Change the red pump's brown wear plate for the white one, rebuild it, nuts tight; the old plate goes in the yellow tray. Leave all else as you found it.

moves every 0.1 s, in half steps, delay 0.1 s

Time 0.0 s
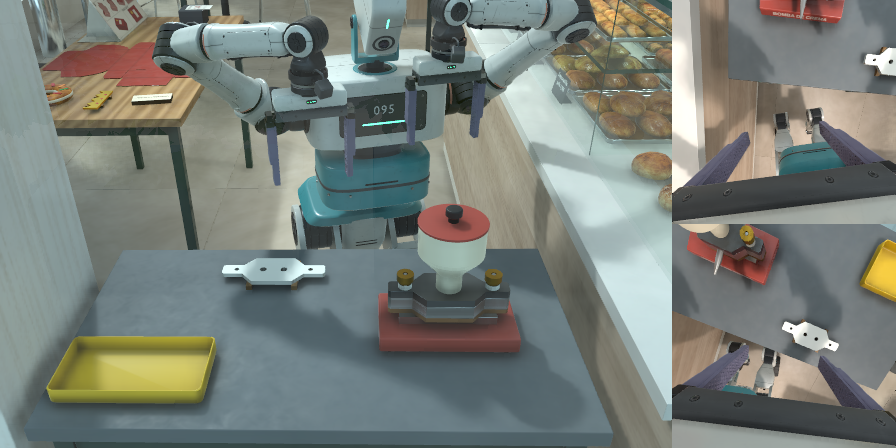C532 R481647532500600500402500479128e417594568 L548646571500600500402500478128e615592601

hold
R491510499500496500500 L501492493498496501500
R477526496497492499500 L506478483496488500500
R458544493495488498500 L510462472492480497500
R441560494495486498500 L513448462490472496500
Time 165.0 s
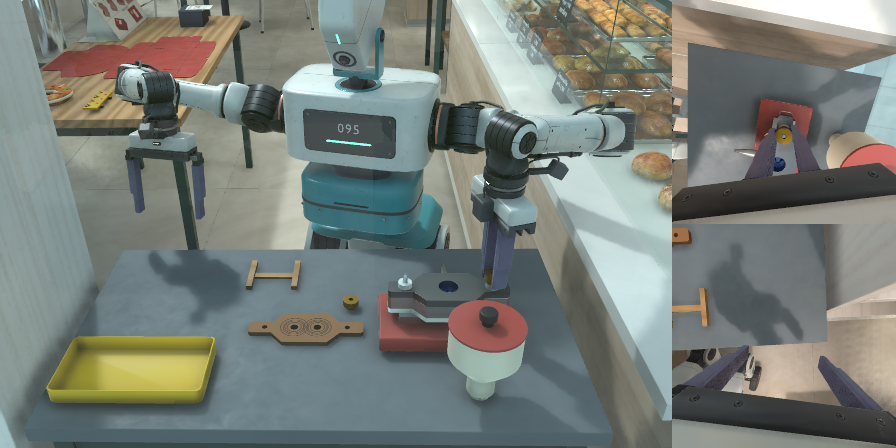C532 R402678554497599487403500523128e372631628 L559672480500600500518500402027e615624527

L498496501500612500500
L498496501500612500500e499502498
L498496501500612500500
L498496501500612500500
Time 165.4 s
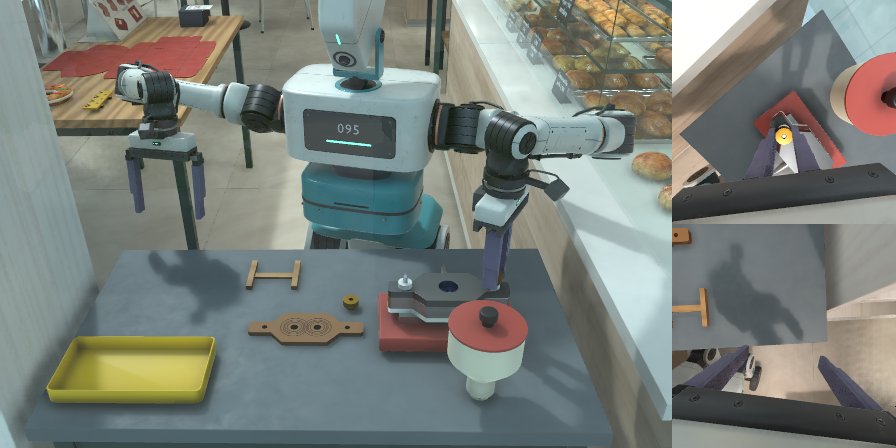C532 R402678554497599487403500523128e372631628 L559672480500600500439500421027e615624526

L498496501500612500500
L498496501500612500515e500500500
L498496501500612500500
L498496501500596500500
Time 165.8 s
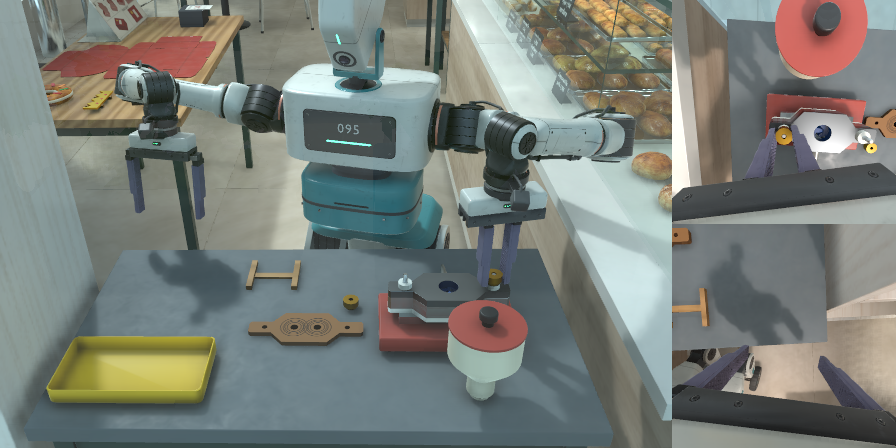C532 R402678554497599487403500523128e372631628 L559671480500600500400500503037e615626526

L501500502500518500500
L503504501500434500500
L500502500500396500500e502492506
L500500500500390500500
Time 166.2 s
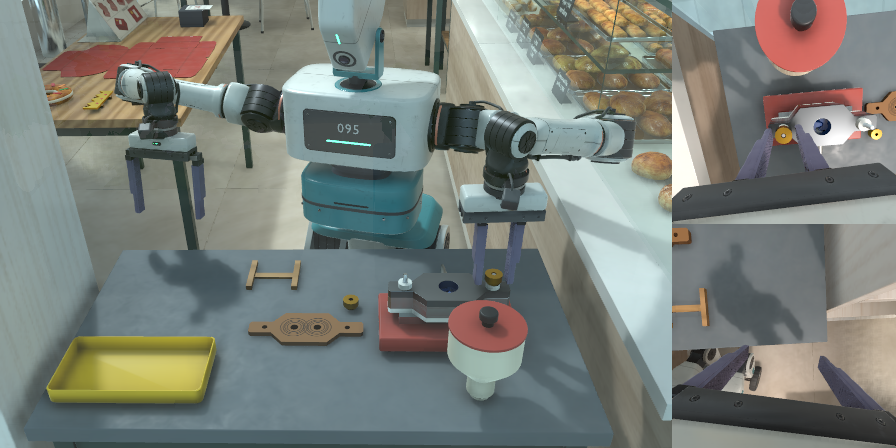C532 R402678554497599487403500523128e372631628 L559671481500600500401500488042e615626526

L500498500500388500500
L500500500500388500500
L500500500501388502500e502492504
L500500500501388502500
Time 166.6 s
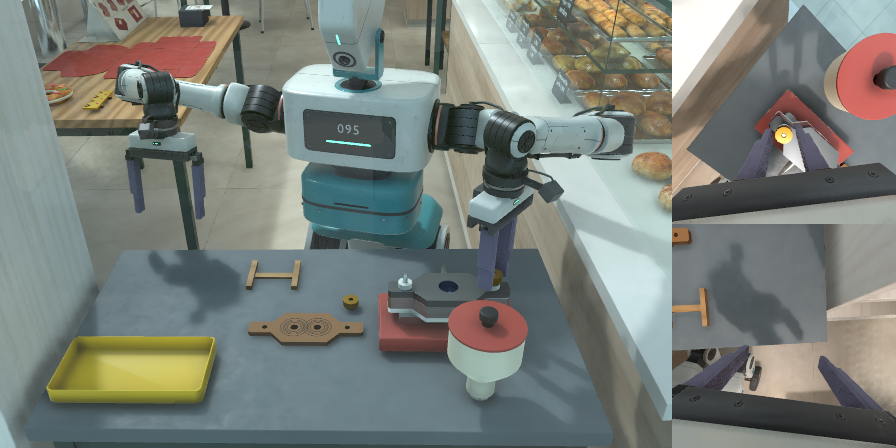C532 R402678554497599487403500523128e372631628 L559671480500600500452500413042e615624526

L500500500500388500500
L500502500500390500500
L500500500500390500500e500490504
L500500500500388500500
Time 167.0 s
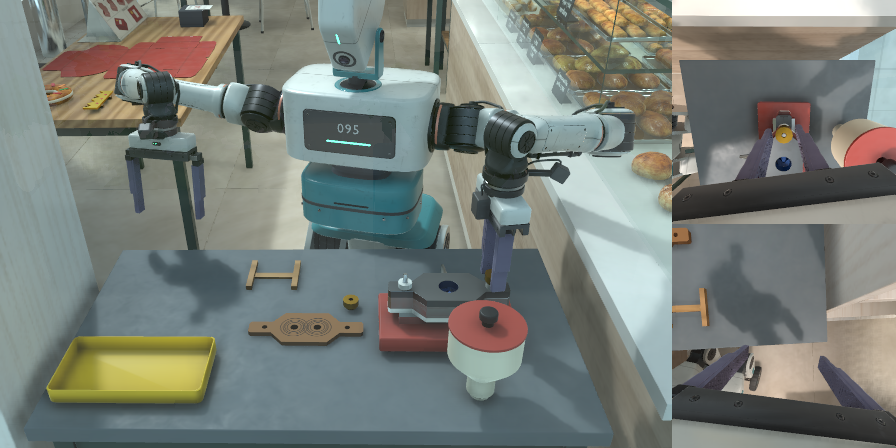C532 R402678554497599487403500523128e372631628 L559671480500600500522500402042e615624526

L500498500500388500500
L500500500501388502500
L500500500500388500500e502490506
L500500500500390500500
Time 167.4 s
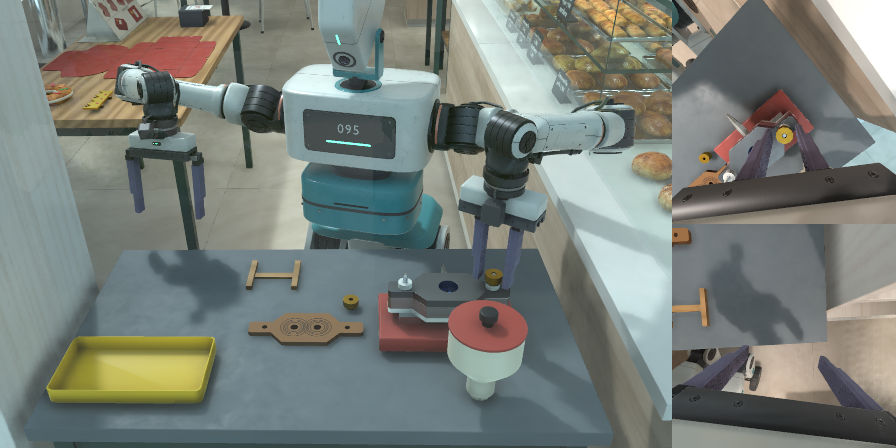C532 R402678554497599487403500523128e372631628 L559671480500600500588500452042e615622527

L500500500500390500500
L500500500500388500500
L500500500500388500500e500488506
L500500500500388500500
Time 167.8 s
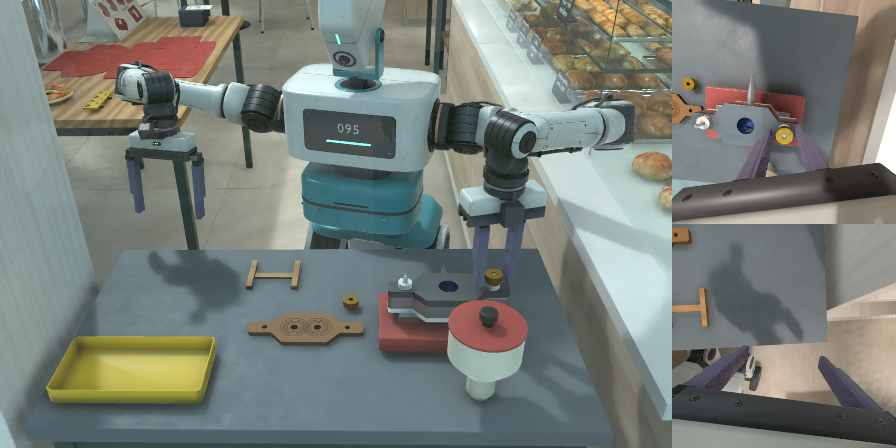C532 R402678554497599487403500523128e372631628 L559671480500600500595500532042e615621528

L500500500500388500500
L500500500500390500474
L500500500500390500500e497488503
L500500500500396500500
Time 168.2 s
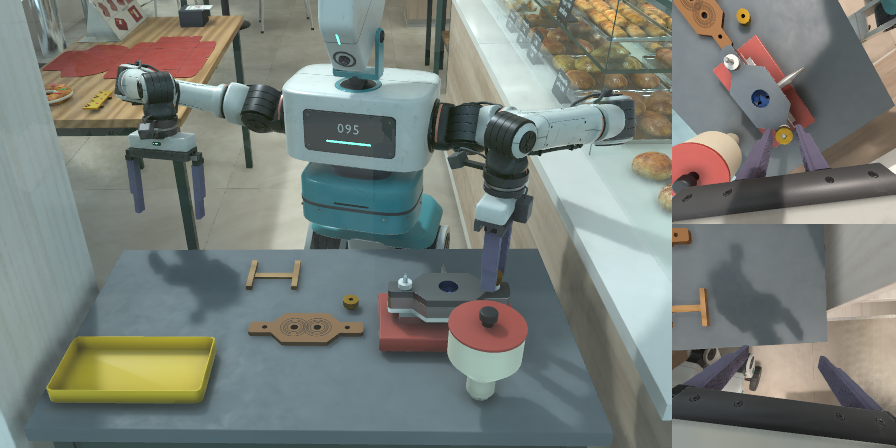C532 R402678554497599487403500523128e372631628 L559671480500600500530500595042e615618529

L500498500500434500500
hold
hold
hold
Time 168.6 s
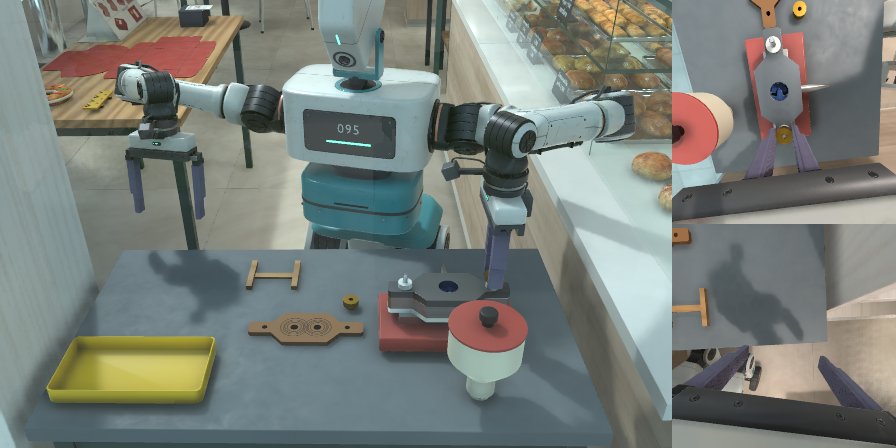C532 R402678554497599487403500523128e372631628 L559671480500600500501500600027e614617529

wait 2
L500500500500546500500
L500500500500592500500
L500500500500608500500e501506497
L500500500500610500500
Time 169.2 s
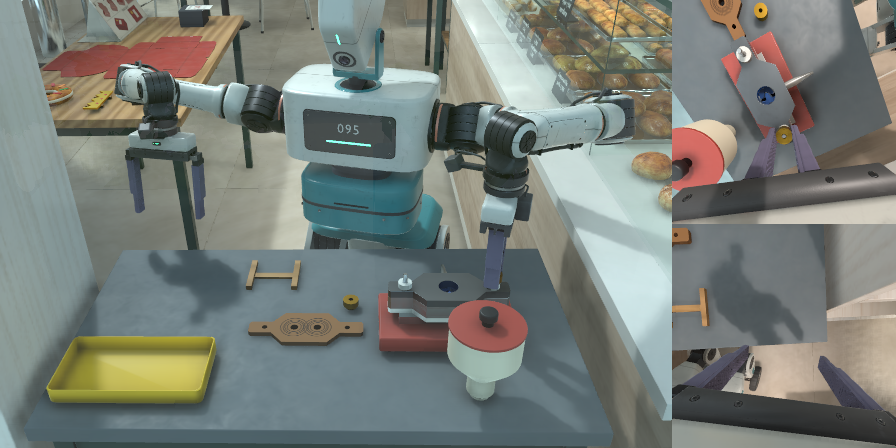C532 R402678554497599487403500523128e372631628 L559671481500600500552500585027e615619529

L500500500500612500500
L500500500500610500500
L500500500500610500500e499504498
L499500498500610500500
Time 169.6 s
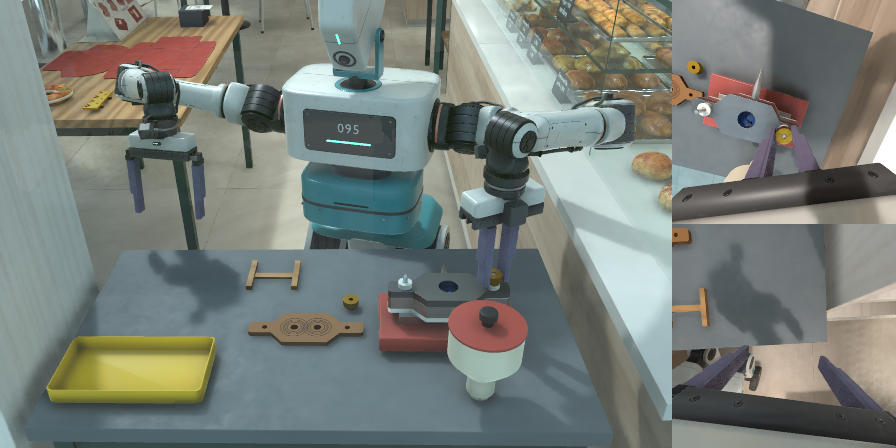C532 R402678554497599487403500523128e372631628 L559671481500600500596500529027e615620528

L499500498500612500500
L499500498500612500500
L497500499500610500500e499502498
L497500499498610501500
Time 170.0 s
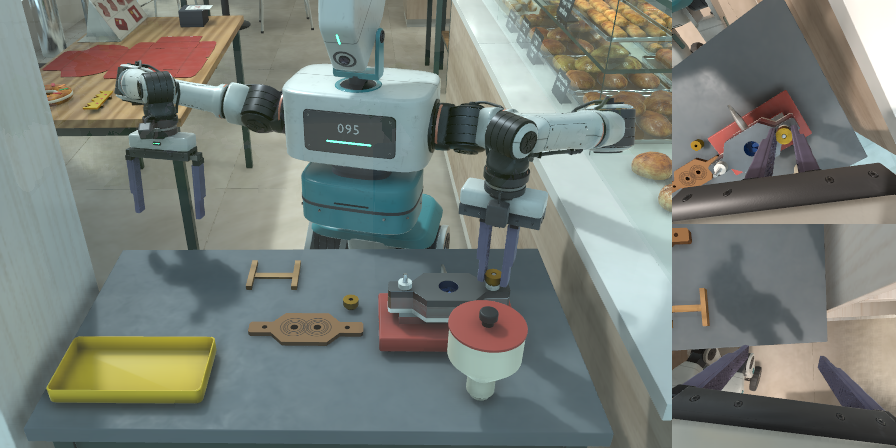C532 R402678554497599487403500523128e372631628 L559671481500600500586500449027e615622527

L497500499498612501500
L497500499500612500500
L497500499500614500500e499502498
L498500501500608500500
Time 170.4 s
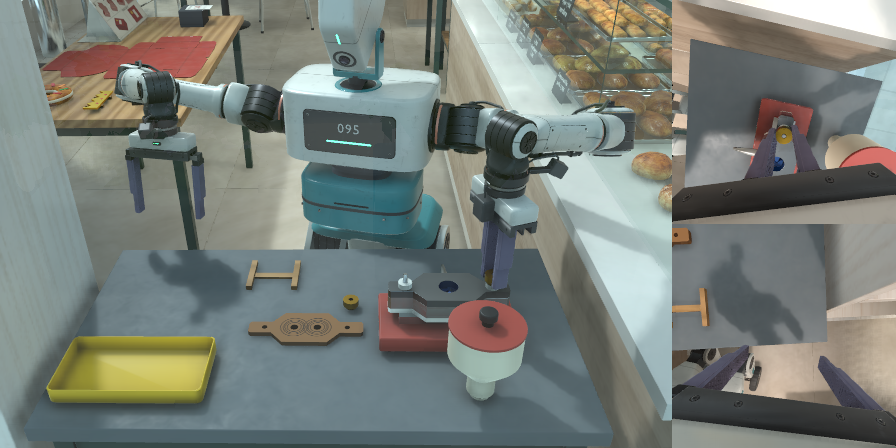C532 R402678554497599487403500523128e372631628 L559671480500600500512500401028e615623527

L498500501500570500500
L500500500500528500500
hold
hold
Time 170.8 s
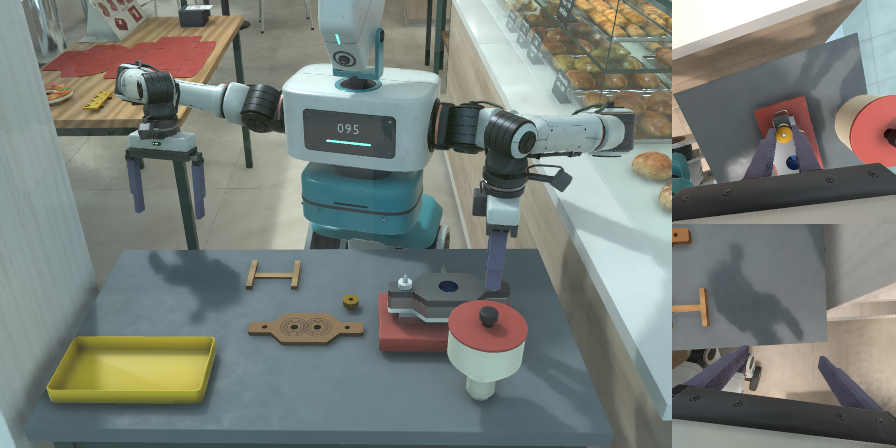C532 R402678554497599487403500523128e372631628 L559671480500600500482500402029e615624526

hold
hold
L502502499
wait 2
L502502499500540500500
L502502499500578500500
L500502500500592500500
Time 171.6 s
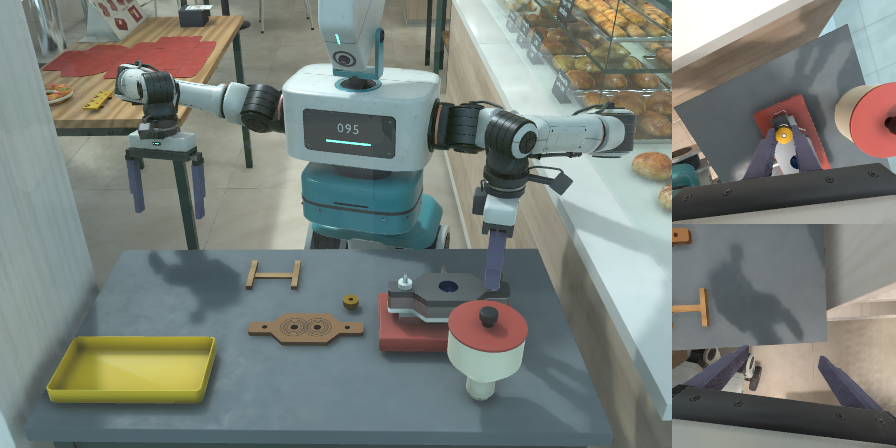C532 R402678554497599487403500523128e372631628 L559671480500600500462500407029e615624526

L500502500500586500500e500502500
L498502501500558500500
hold
hold
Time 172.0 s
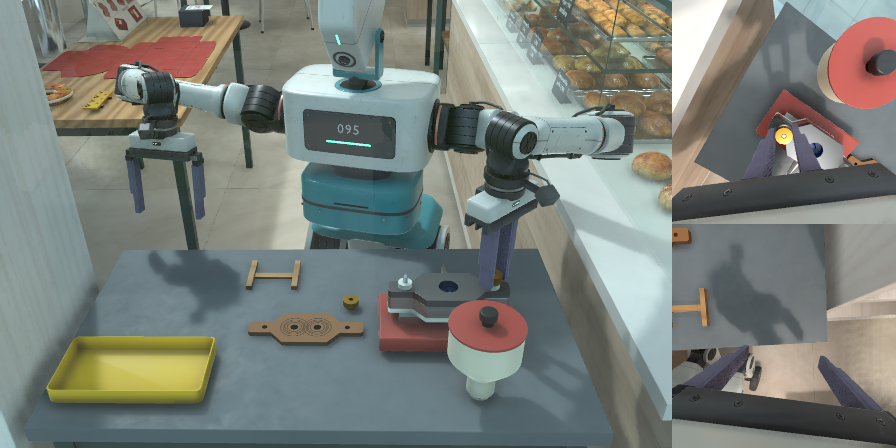C532 R402678554497599487403500523128e372631628 L559671480500600500423500436029e615625526

hold
L500502500500548500500
L500502500500594500500
L500502500500610500500
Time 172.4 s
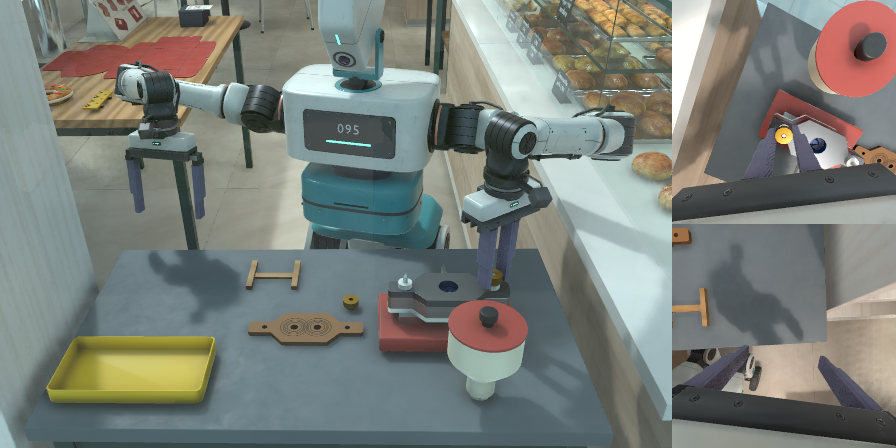C532 R402678554497599487403500523128e372631628 L559672480500600500410500456029e615625526

L500500500498608501500e500500500
L500500500498610501500
L500500500500604500500
L500500500500566500500
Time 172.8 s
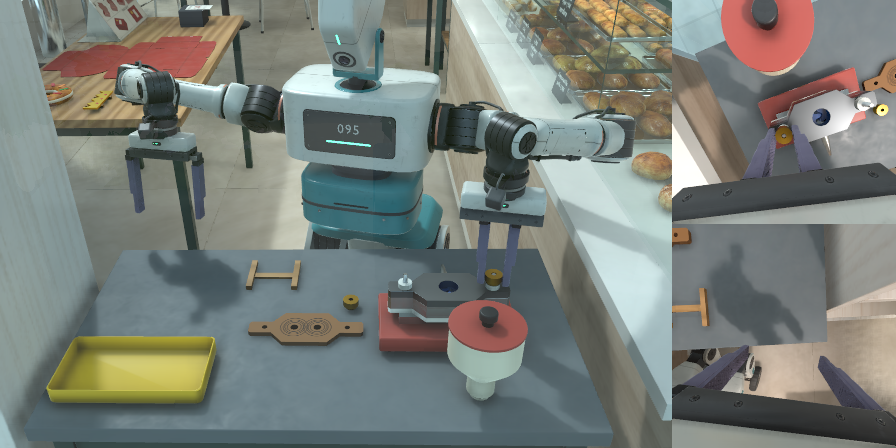C532 R402678554497599487403500523128e372631628 L559672481500600500406500533029e615626526

L499500498500526500500
hold
hold
L500500500500500500515
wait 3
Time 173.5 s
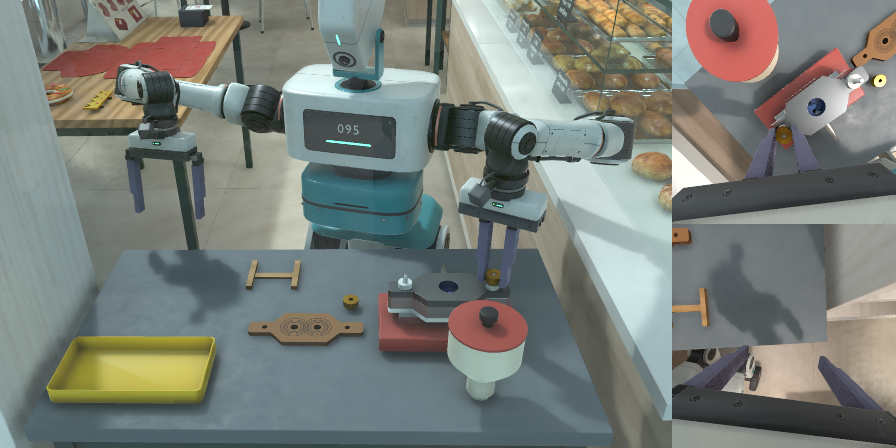C532 R402678554497599487403500523128e372631628 L559672480500600500414500551027e615627525

hold
hold
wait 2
L500500500500458500500
L500498500500418500500e502492504
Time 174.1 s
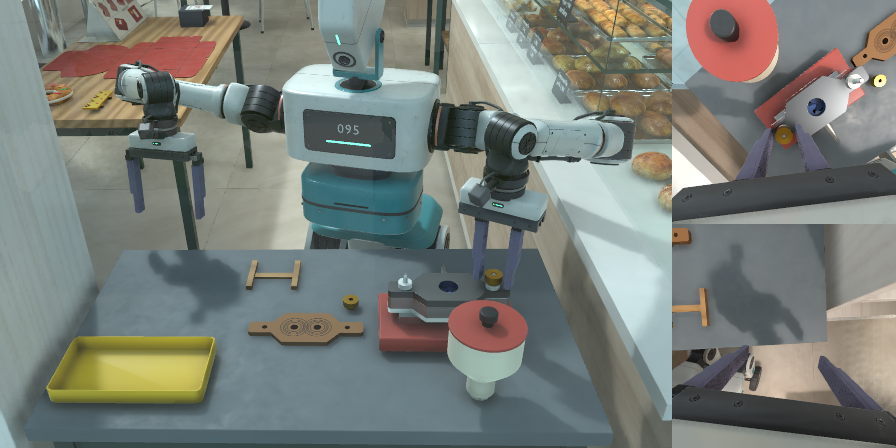C532 R402678554497599487403500523128e372631628 L559672480500600500414500551042e615627525

L500498500500402500500
L500500500500400500500
L500502500500400500500
L500500500500402500500e502492504
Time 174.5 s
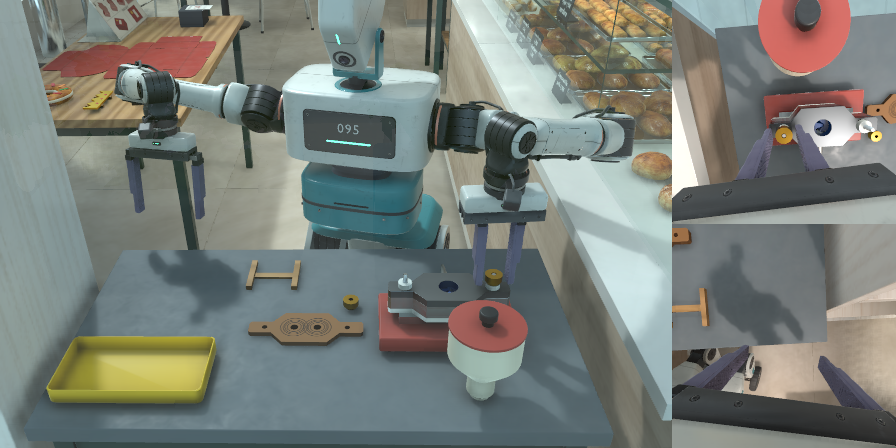C532 R402678554497599487403500523128e372631628 L559672480500600500403500477042e615626526

L500500500500402500500
L498500501500400500500
L498500501500400500500
L500496500500408500500e500490504
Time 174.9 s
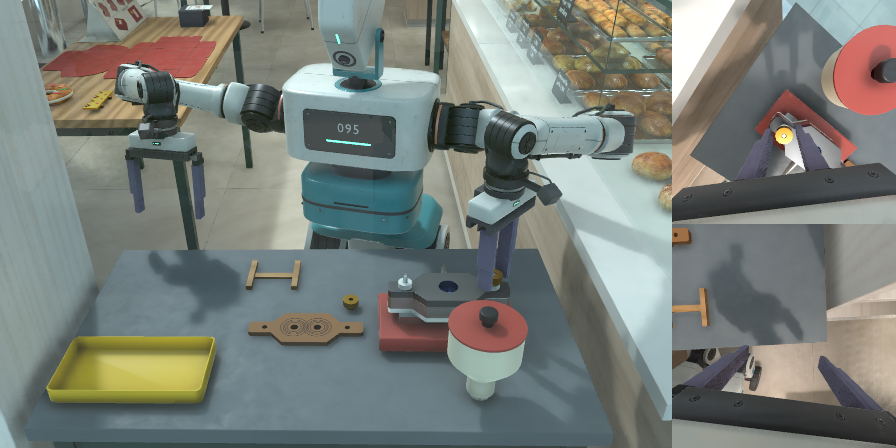C532 R402678554497599487403500523128e372631628 L559672480500600500437500423042e615625526

L500476500500442500500
L496454502498476501500
L477454507498484501500
L458466513500474500500
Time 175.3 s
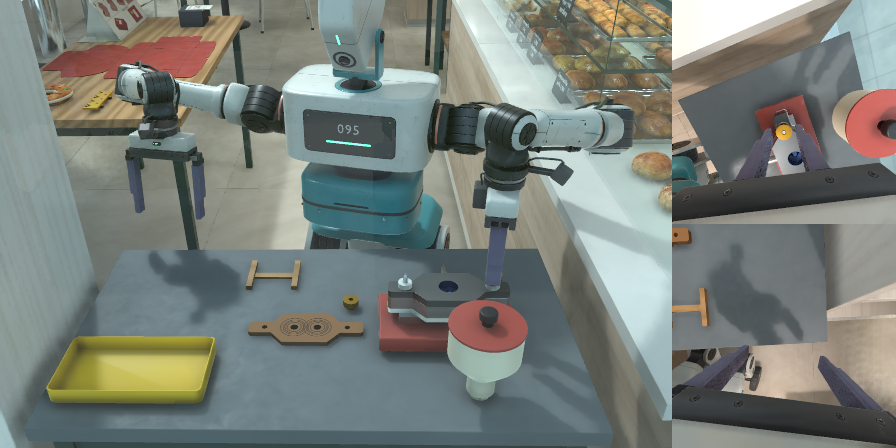C532 R402678554497599487403500523128e372631628 L558665481500600499479499402042e613621526

L443482514500468500500
L438496518500464500500
L438502518500464500500
L438504518501464502500
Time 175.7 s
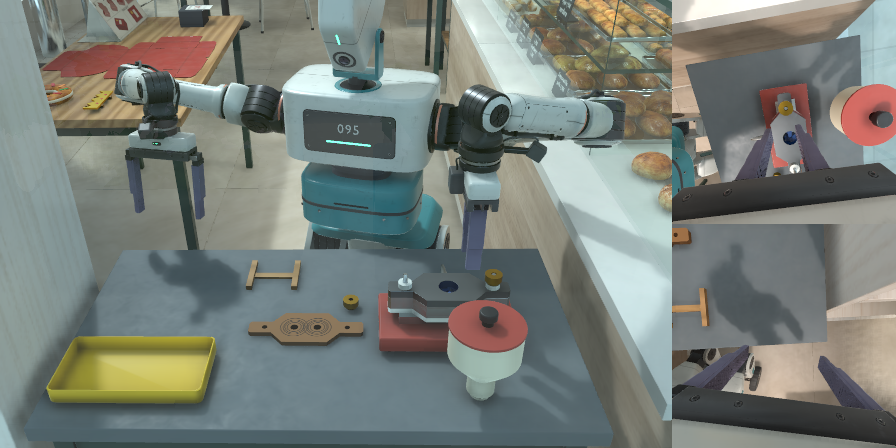C532 R402678554497599487403500523128e372631628 L547662484500600499500499400042e607617523

L438504518501464502500e464478486
L439502520501462502500e463474489
L437502519500462500500
L438504518500464500500
